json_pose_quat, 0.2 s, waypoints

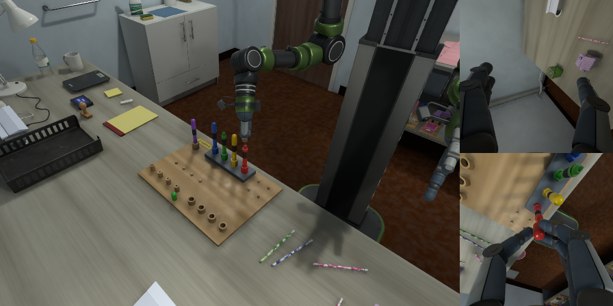R 413 -280 201, -4 0 -100, -85 -53 3, 8, tips 0 -12 145, 12 12 146, -12 13 146. L 545 223 406, 86 0 -51, -51 0 -86, 126, tips 0 75 145, 12 -74 147, -12 -74 147. Base. Camera 1047 142 775, -60 -46 -65, -60 80 -1
{"right": {"position": [0.413, -0.280, 0.201], "rotation": [0.009, 0.875, -0.484, -0.018], "gripper": 0.008, "thumb": [0.000, -0.012, 0.145], "index": [0.012, 0.012, 0.146], "middle": [-0.012, 0.013, 0.146]}, "left": {"position": [0.545, 0.223, 0.406], "rotation": [0.350, -0.615, 0.614, -0.349], "gripper": 0.126, "thumb": [0.000, 0.075, 0.145], "index": [0.012, -0.074, 0.147], "middle": [-0.012, -0.074, 0.147]}, "base": [0.000, 0.000, 0.000]}

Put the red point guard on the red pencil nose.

{"right": {"position": [0.409, -0.281, 0.193], "rotation": [0.013, 0.866, -0.499, -0.020], "gripper": 0.000, "thumb": [0.000, -0.006, 0.142], "index": [0.012, 0.008, 0.144], "middle": [-0.012, 0.009, 0.144]}, "left": {"position": [0.546, 0.222, 0.406]}}
